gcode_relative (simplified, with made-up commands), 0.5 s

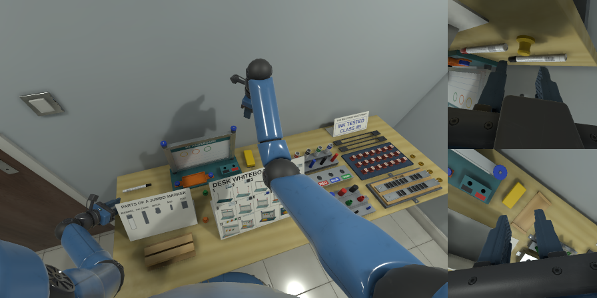R 718 -107 395, 29 0 -96, 84 -48 26, 33. L 460 479 59, 69 -37 -62, 47 88 0, 40. Base. Head 0 52. Camera 106 0 918, 62 0 -78, 0 -100 0

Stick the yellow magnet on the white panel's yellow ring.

T2 G91 G1 X18.9 Y-10.2 Z-28.3
